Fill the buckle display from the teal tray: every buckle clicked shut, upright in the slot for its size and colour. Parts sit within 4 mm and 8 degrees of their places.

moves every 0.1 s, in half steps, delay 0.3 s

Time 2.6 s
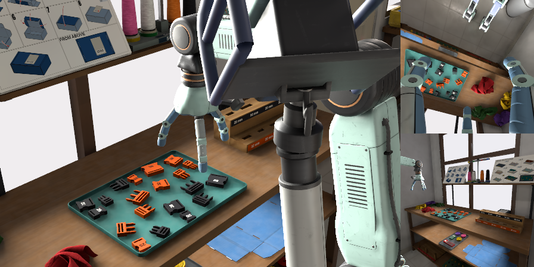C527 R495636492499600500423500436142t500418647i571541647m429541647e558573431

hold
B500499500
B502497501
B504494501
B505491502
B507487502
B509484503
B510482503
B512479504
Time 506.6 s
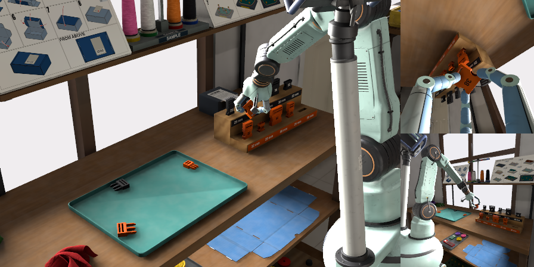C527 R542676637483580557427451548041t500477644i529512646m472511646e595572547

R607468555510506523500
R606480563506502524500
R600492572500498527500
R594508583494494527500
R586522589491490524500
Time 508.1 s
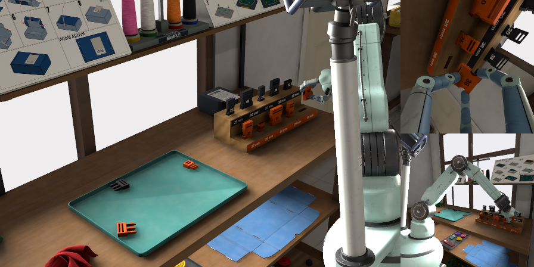C527 R600688695446559560461419544041t500477644i529512646m472511646e611596598

R492514509
hold
hold
hold
hold
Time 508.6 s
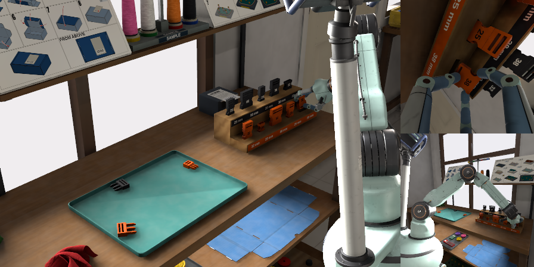C527 R597703706443559557459419542041t500477644i529512646m472511646e613608609

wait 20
R500502500
R502506499499498498500
R502510499
R503512500
R500512500
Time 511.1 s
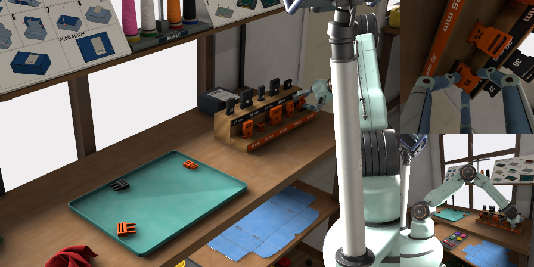C527 R597703706443559557459419542041t500477644i529512646m472511646e613608609

R502508499496500495500
R503502495488498489500
R506498495484500485500
R506498495483500483500
R508498493483500483500
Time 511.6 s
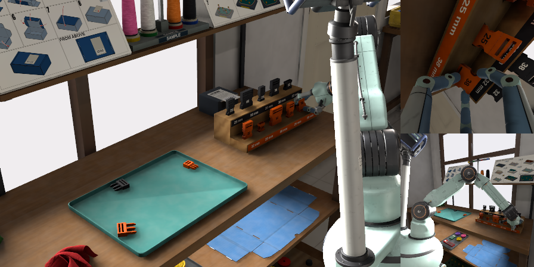C527 R598706706443560556458420543041t500477644i529512646m472511646e613609610

R508498493481500482500
R506500495480500480500
R503500497479500479500
R500502500479500479500
R500502500484500485500
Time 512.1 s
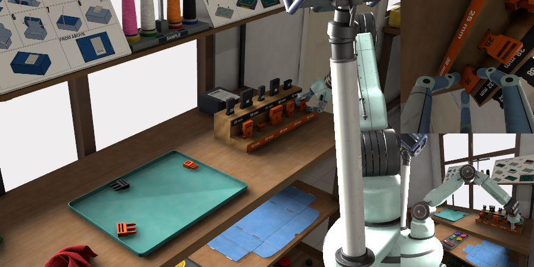C527 R600706704454577544446436555041t500477644i529512646m472511646e611607608

hold
hold
R500502500499500498500
hold
hold
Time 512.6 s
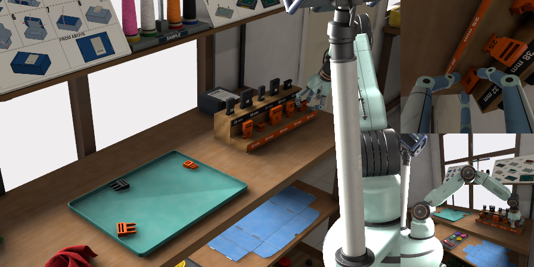C527 R600706703466589532437454563041t500477644i529513646m472511646e608608609

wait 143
Rt500499500i490498497m510498497
Rt500494501i495501499m504501499
Rt500488502i501505500m498505500
Rt500487503i504506501m495507501
Rt500491502i504505501m496507501
hold
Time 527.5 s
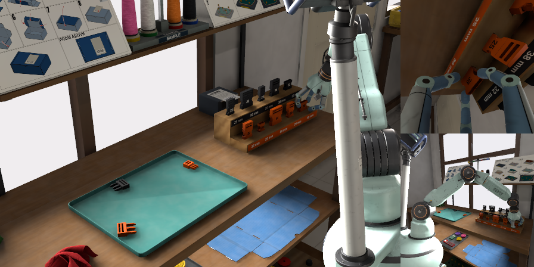C527 R600706703467589531437454563041t500476644i529513646m472511646e608608609

Rt500499500i501501500m499501500
hold
R500494500
R500480500503500500500
R492462491506500500500
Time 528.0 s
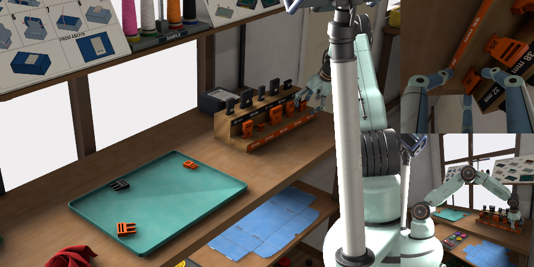C527 R600707703467589531437455563061t500462647i533519647m467520647e608608609

R479444473508502501500
R459438451513504502500t500506500i495497500m504497500
R438448427517506501500
R423460413520510498500t500506500m505497500
R415470410523512496500t500505500i495497500m505498500
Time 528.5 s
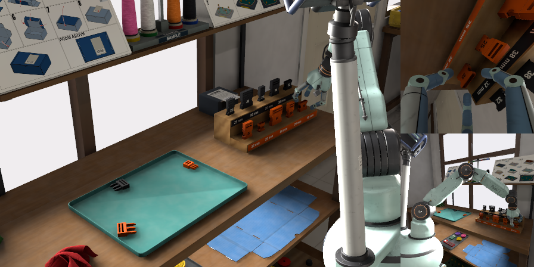C527 R598699701467588535438452562060t500462647i533519647m467519647e606602604

R419478414522510491500m505498500
R430486426518508487500t500504499i495497499m505497499
R439490439515508484500t500501500i498499500m502499500
R433494439511508482500
R420496424507506478500t500499500
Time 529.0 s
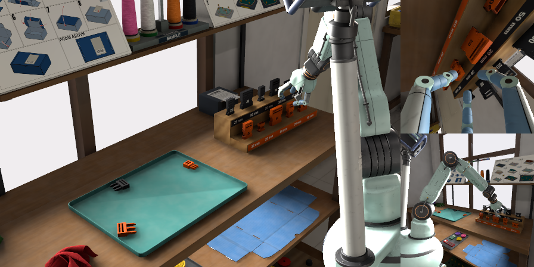C527 R581689681472580553442442557045t500471647i527516647m473516647e594583578

R409498418504504475500
R406502417497502473500
R405508419488504471500
R402512421481506469500
R400514426474508470500
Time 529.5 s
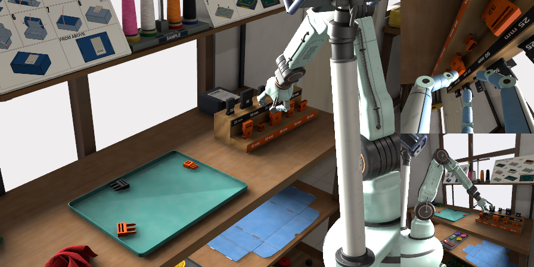C527 R559685660492576564434447554040t500472647i524514647m476514647e588577562

R397516428464510471500
R397520431458512476500
R397526434453510480500
R398530438450506485500
R396536442448504490500
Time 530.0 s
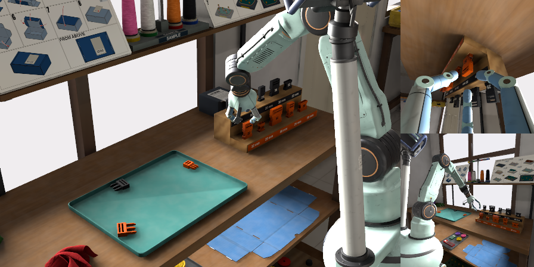C527 R533688638518586548427480565040t500472647i524514647m476514647e575582564

R398540448448502495500
R400546450449498500500
R406550457449496502500
R417554466449496505500
R440550481454498508500
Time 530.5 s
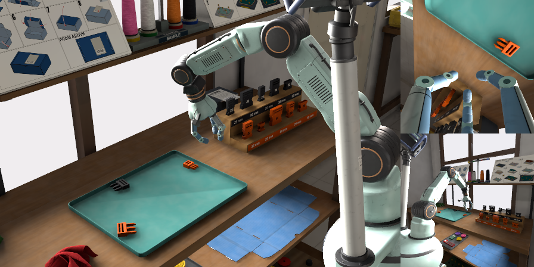C527 R506697618533594504429522567040t500472647i524514647m476514647e552601574

R466540492461500507500
R486526502474500507500
hold
R498504504498502501500
R500500503500502500500
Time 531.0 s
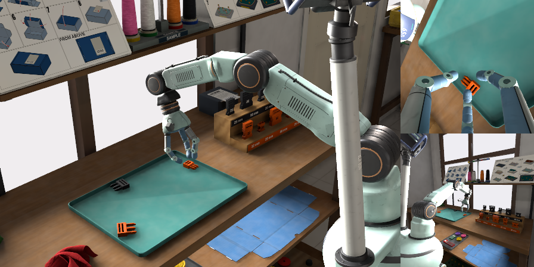C527 R487708606531588465426546549040t500472647i524514647m476514647e537628583

hold
hold
hold
R501508502
R504514502
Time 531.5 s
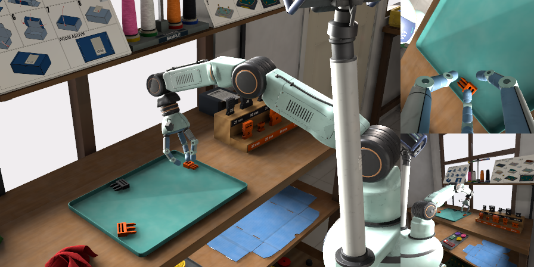C527 R486710607530587460425547547040t500472647i524514647m476514647e537632585

R503514500499500498500
R500508500
R500506497m499501500
R500504494m498502501
R499502487m497503501
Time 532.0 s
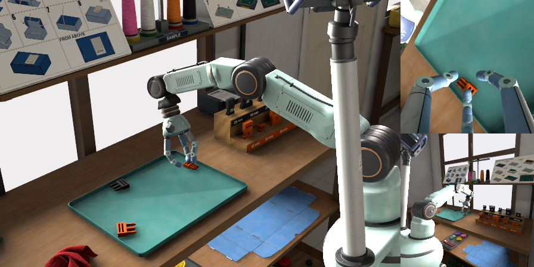C527 R486712607530587460426547547039t500472647i524514647m477513646e537633586

R500502482m497503502
R501502477m496504502
R500500479
R499490487m496505502
R500482497502500499500
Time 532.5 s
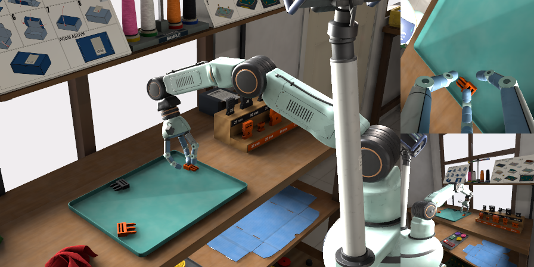C527 R486712604530587460426547547039t500472647i524514647m477512645e537631585

R505484512506502492500m499502501
R508494525509504486500m501499499
R508506525511504485500m502498499
R505514517511504485500
R502510509508502491500
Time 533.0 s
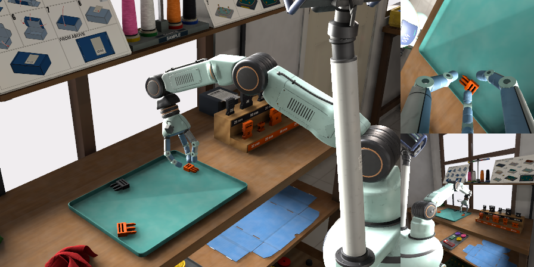C527 R487709604533587463428549550043t500472647i524514647m473516648e537628583

hold
hold
hold
R497510500500498500500
R497520500501496502500
R500524500
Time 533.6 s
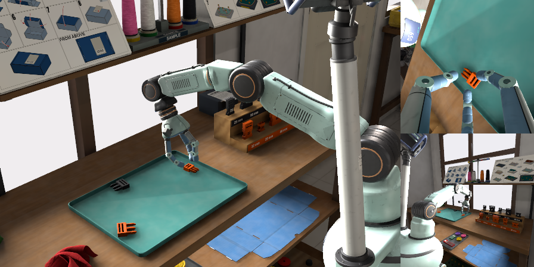C527 R488711607539586467433551554041t500472647i524514647m475515647e535634584

R500520500500498500500t500506500i496497500m505497500
R500512500t500510500m509494500
Rt500505500i495497500m504497500
R500502500t500505500i498500500m502500500
Rt500502499i495499498m504499498
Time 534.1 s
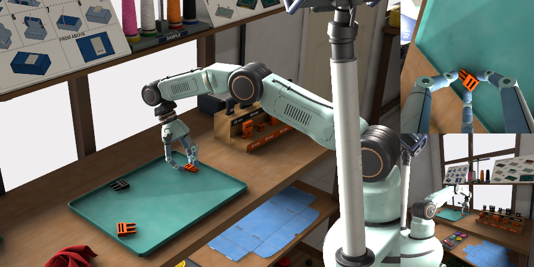C527 R488716607540586468432551553038t500473647i524514647m476514647e534636584

Rt500505497i491497496m509496496
Rt500506497i489495495m512495495
hold
Rt500502499
hold
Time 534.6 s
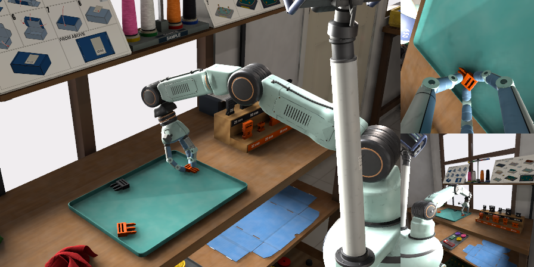C527 R488716607540586469432551553026t500482645i520510646m480510646e534636584

Rm510498496
Ri489498496
hold
hold
hold
hold
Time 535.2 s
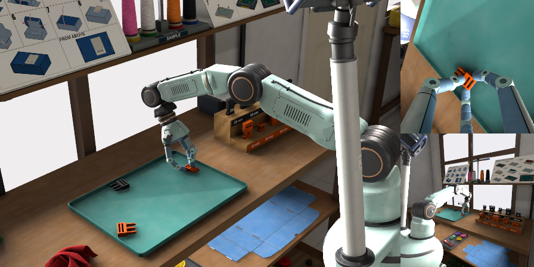C527 R488716607540586469432551553021t500486643i520508645m481507646e534636584

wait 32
R500486500501500502500
R504470502503500503500
R522456513508502506500
R541446525515506508500
R560446535525506513500
R574452542533504519500
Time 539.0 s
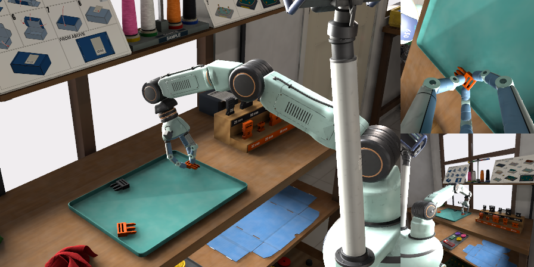C527 R489712608538587470431549554021t500486643i520508645m481507646e535633583

R581458541538502522500
R581460541540500524500
R582464542541500528500
R585468542543498531500
R587470541545496533500
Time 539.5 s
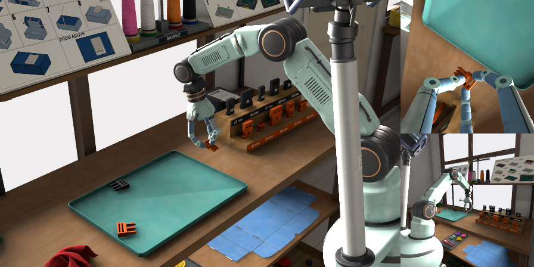C527 R506699619521598495428520566021t500486643i520508645m481507646e553602578

R585470542545496535500
R582476545543498537500
R582480548540498534500
R583484552538498534500
R580490558535500533500
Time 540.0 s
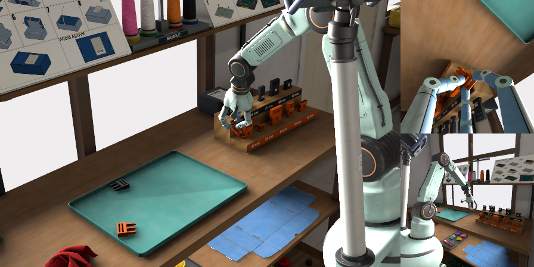C527 R529690633489593534428469563021t500486643i520508645m481507646e580580562

R575498564532502533500
R568508571526500533500
R551522573523496535500
R531534566519492537500
R514536546515490535500
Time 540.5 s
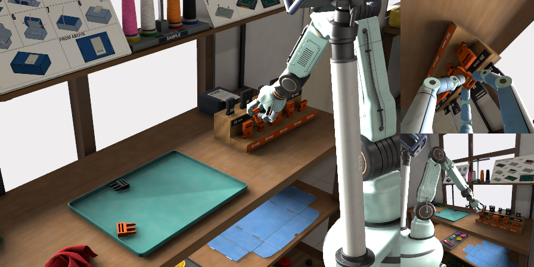C527 R547687647465573559443433548021t500486643i520508645m481507646e590575557

R503526524509492529500
R499514508506494516500
R500504503502498506500
R500500500501500502500
R500500500
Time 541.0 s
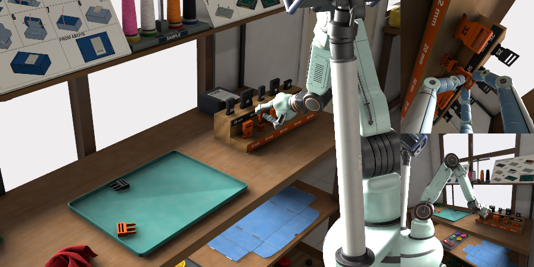C527 R554694661441548565466412534021t500486643i520508645m481507646e590585581

hold
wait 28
R500502500500498500500
R502506499499496498500
R502510499
R502512499
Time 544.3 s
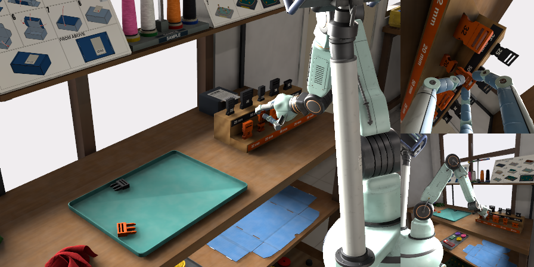C527 R554694661440546565467411532021t500486643i520508645m481507646e590587583

R500512500
R500510500
R500510500
R500512500
R500512500
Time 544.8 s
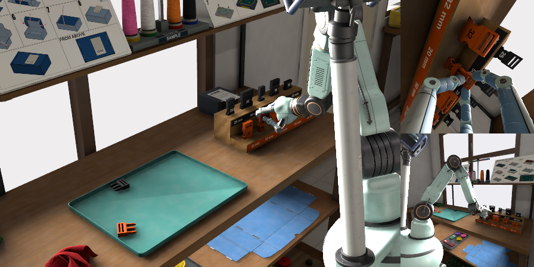C527 R554697661439547564466412532021t500486643i520508645m481507646e590588585

R500510500
R500510500
R500512500
R500512500
R500510500
